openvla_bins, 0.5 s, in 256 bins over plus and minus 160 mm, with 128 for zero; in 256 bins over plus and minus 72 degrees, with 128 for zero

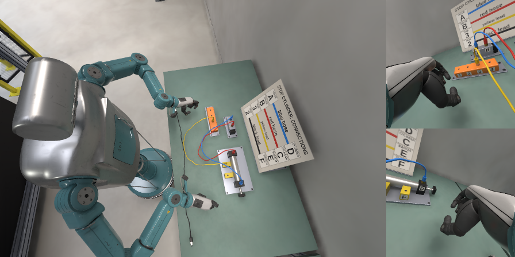R 78 349 845, 36 24 90, 85 31 -42, 14, tips 17 26 106, 17 68 107, 6 43 74. L -3 -106 1039, 35 47 81, -79 62 -2, 14, tips 17 -26 106, 17 -67 107, 6 -44 74. Base. Camera 1006, -4 -38 -93

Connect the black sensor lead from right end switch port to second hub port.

104 184 120 99 110 118 38 128 128 128 128 128 128 128 128 128 98 123 143 156 116 146 37 128 128 128 128 128 128 128 128 128 128 128 128
